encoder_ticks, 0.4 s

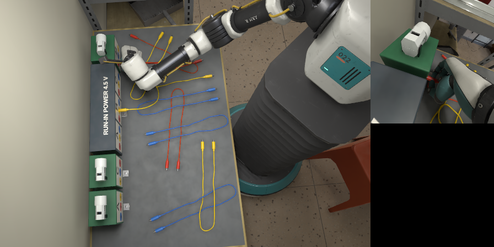R joints 6 34 70 -6 -88 135, 333 -618 35, 24 -23 -94, -70 -71 0, 0, tips 18 37 106, 18 57 108, 7 46 63, -10 43 56, -22 42 51. Torso joints 418. Base. Camera 554 -40 1094, -20 -20 -96, -71 70 0
2116,2432,2842,1978,1049,3581,0,18,37,106,18,57,108,7,46,63,-10,43,56,-22,42,51,418,0,0,2048

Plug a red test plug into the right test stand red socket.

2151,2428,2801,1968,1064,3567,0,23,60,88,25,34,91,7,46,63,-10,43,55,-22,42,51,418,0,0,2048
